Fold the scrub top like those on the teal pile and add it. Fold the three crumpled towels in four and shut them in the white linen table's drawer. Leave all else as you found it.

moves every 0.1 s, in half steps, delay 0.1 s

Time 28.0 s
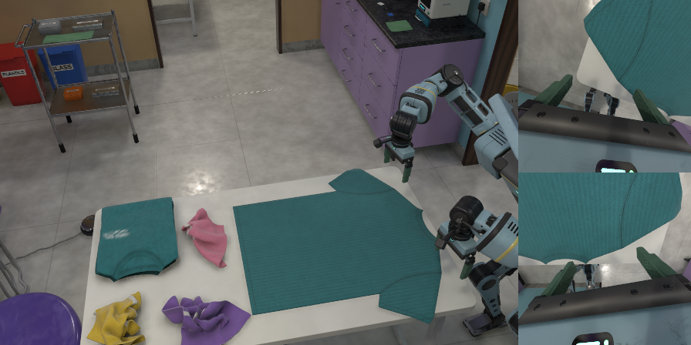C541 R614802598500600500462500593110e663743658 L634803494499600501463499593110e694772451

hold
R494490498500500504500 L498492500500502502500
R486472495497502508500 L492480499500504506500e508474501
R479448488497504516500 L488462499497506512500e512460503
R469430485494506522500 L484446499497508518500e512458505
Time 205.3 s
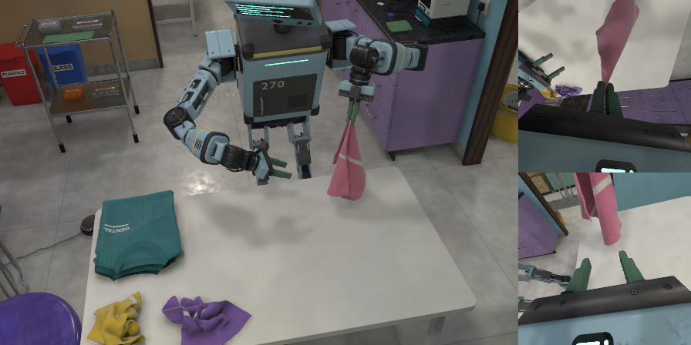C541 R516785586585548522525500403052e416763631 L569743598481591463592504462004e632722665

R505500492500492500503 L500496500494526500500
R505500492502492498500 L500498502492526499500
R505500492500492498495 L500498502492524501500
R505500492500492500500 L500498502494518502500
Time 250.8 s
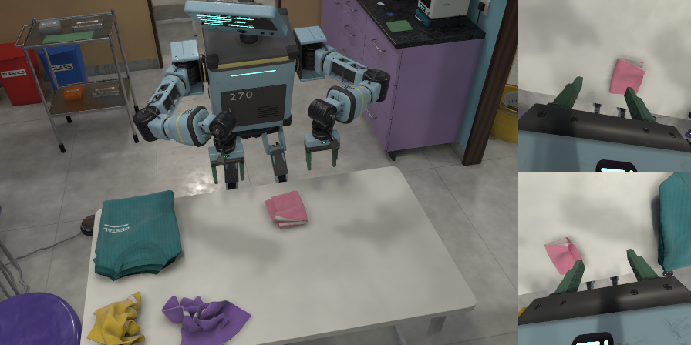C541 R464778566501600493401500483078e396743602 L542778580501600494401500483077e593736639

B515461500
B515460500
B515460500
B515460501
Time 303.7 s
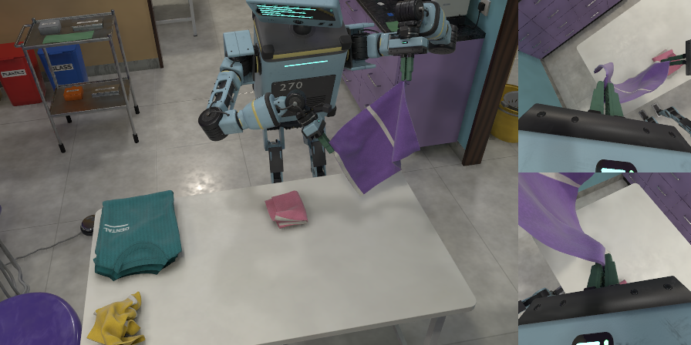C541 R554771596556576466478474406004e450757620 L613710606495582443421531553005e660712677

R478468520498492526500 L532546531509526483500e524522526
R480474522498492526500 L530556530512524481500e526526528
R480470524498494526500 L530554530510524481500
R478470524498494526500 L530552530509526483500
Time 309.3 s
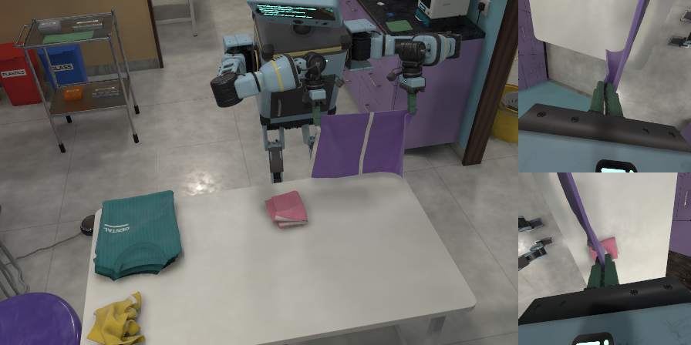C541 R542757614506594466516466407004e465721617 L628757629506594466484534593005e674731700

hold
R500502502 L500504502502498506500
R500506506502500500500e496490502 L502508506501496510500
R499510508504500500500e494486504 L501512510503494516500
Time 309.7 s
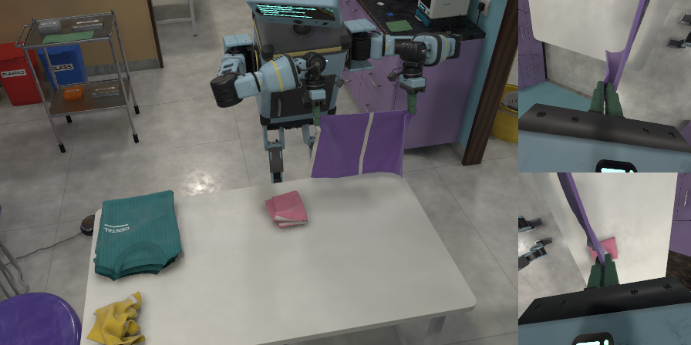C541 R542758615506594466516466407004e465721617 L628758629503594467482533593005e674731701

R499512510e494486504 L501514512504494522500
R497514512504500500500 L501514512504492524500
R497516512 L501518512504492524500
R497512512504500500500 L499514512504492524500
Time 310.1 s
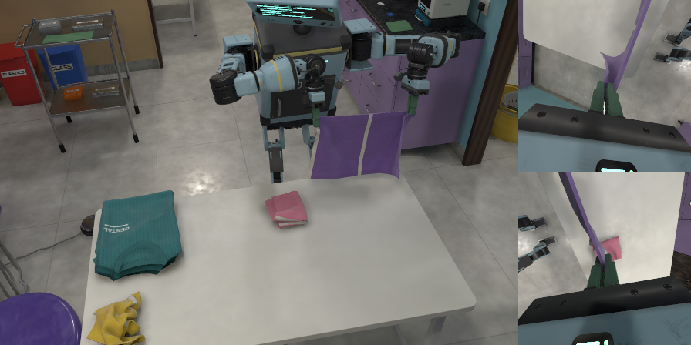C541 R542761617505595469515468406004e464719618 L628761631490594469473528592005e676733707

R497514512504500500500 L501514512504492522500
R497516512504500500500 L501514512504490522500
R499516512504500500500 L501514512506490525500
R499514512 L501514512506492525500
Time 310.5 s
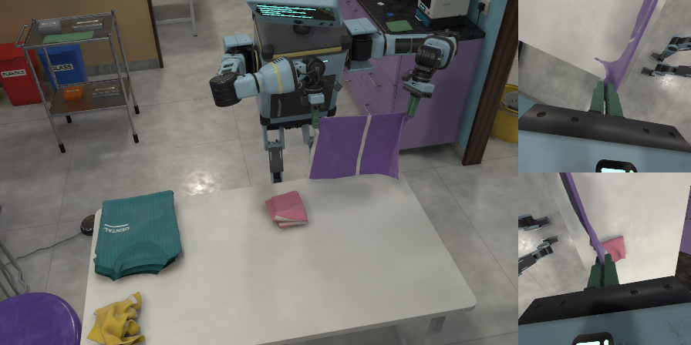C541 R541764619505596471515471406004e464721618 L628764634476592470462520591005e677735714

R499514512504498500500 L501514512504492524500
R497514512 L499514512504492524500
R497514512504500500500 L501514512504492524500
R497514512504500500500 L501514512504492522500
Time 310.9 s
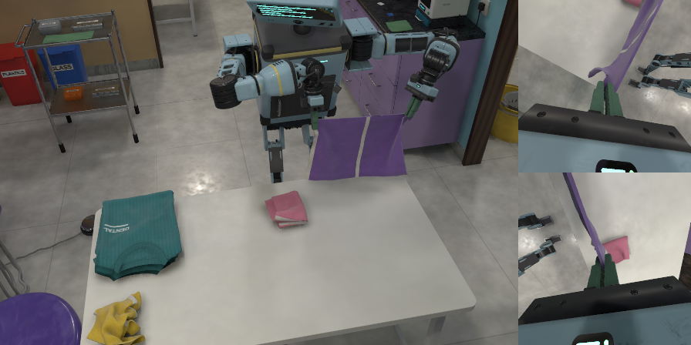C541 R541766622505596473516473405004e464723617 L628767636463588471455510589005e677736721

R499514512504500500500 L501514512504492522500
R499510510504500500500 L501510508503492518500
R500508506 L502506506501494514500
L500504504501498508500
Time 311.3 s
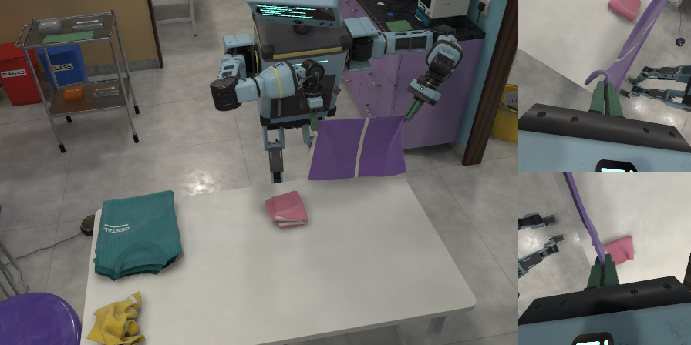C541 R540769624504597476516475404004e464724617 L629770638450581470449500586005e677737727

hold
hold
hold
hold
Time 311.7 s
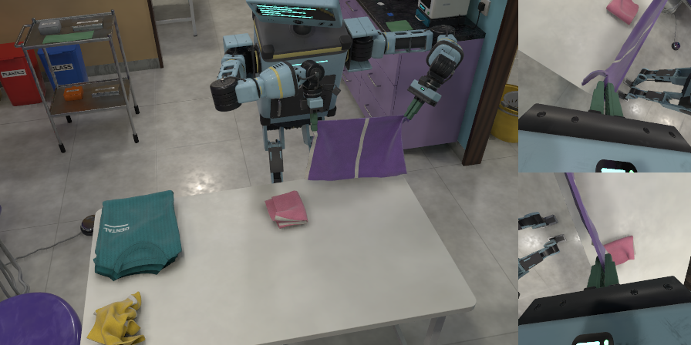C541 R540770624504597476516476404004e464725617 L628770639448580470448498586005e677737728

hold
hold
hold
hold
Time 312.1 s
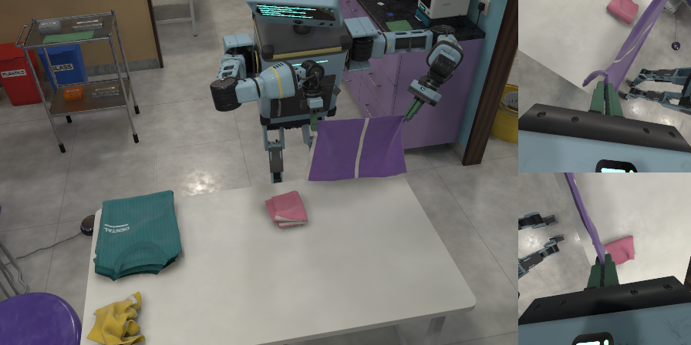C541 R540770624504597476516476404004e464725617 L628770639448580470448498586005e677737728

hold
hold
hold
hold
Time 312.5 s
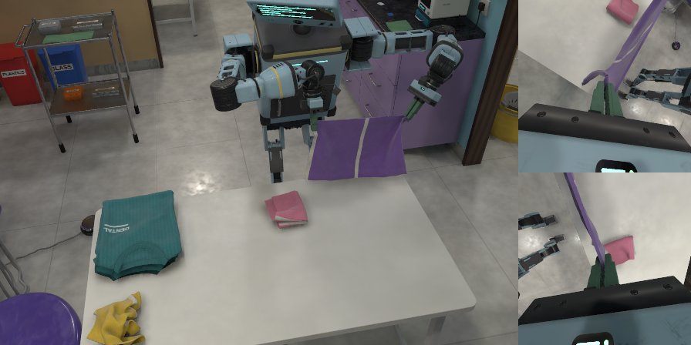C541 R540770624504597476516476404004e464725617 L628770639448580470448498586005e677737728

hold
hold
hold
hold
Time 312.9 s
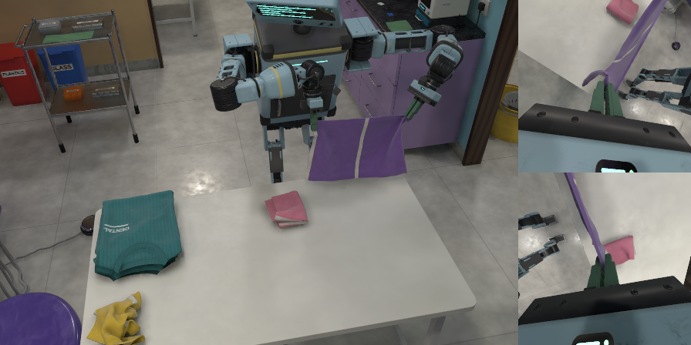C541 R540770624504597476516476404004e464725617 L628770639448580470448498586005e677737728

hold
hold
hold
hold
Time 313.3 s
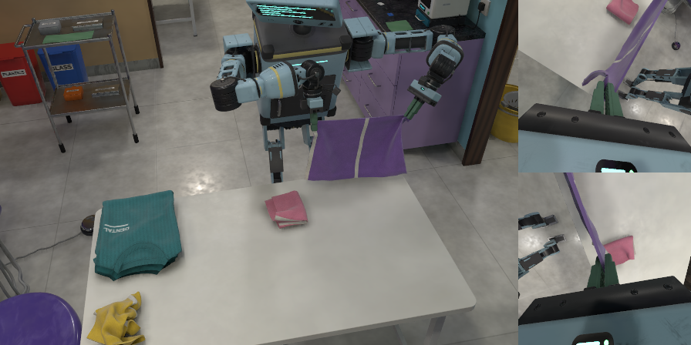C541 R540770624504597476516476404004e464725617 L628770639448580470448498586005e677737728

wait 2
R498506496502500502500 L502504498506500500500
R499512490504500502500 L502512494512498503500
R497518482506500500500 L503518490518496503500
R498522476506500500500 L503522488522496504500
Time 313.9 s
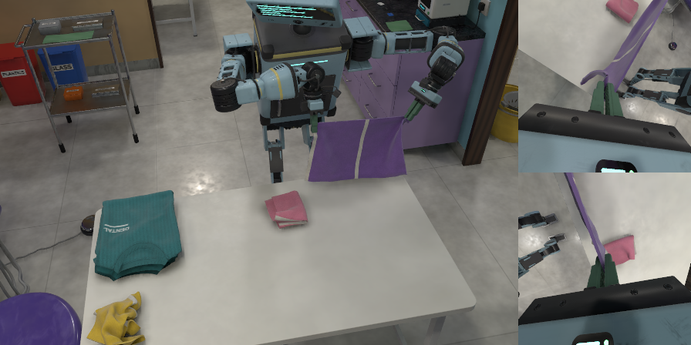C541 R540771623503597478516477404004e464725617 L629772638447581474447493585005e677737726

R496524474506500500500 L505524488524496506500
R498526474506500500500 L505526486522496506500
R501526468504500500500 L506526474514496503500
R501526462502500500500 L507526462
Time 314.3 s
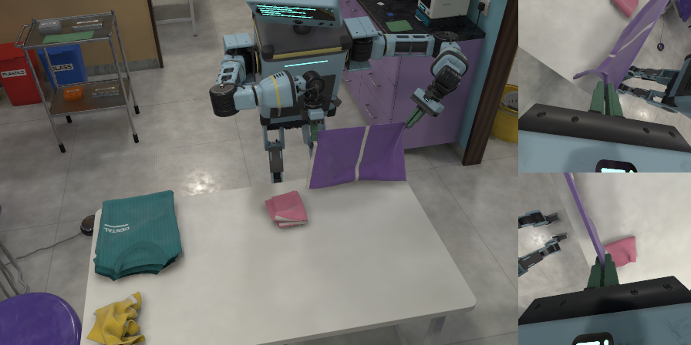C541 R540777617503598482516482403004e462730616 L630777635444582485446477581005e677739718

R501528460 L508528456e495502459
R503528458 L508530454498498498500
R506526456 L508528452494498498500
R504528456498500500500 L510528453494500498500
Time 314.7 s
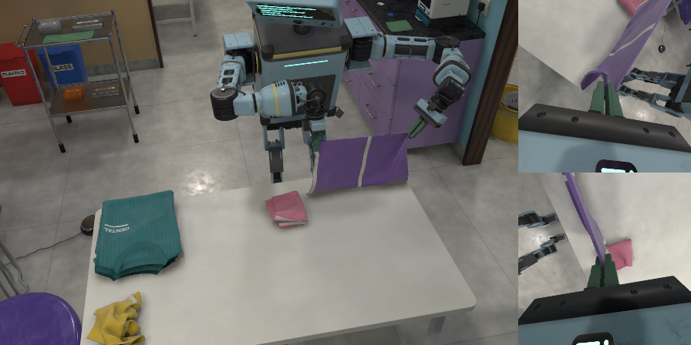C541 R541782610503599483516483403004e462733616 L631782627444582485445477580005e676740710

R504526454496500500500 L510526451492500495500
R506526452494500500500e506506498 L508526448489502493500
R506524452494500500500 L508526448487502493500
R506524452494500500500 L510526449487502493500
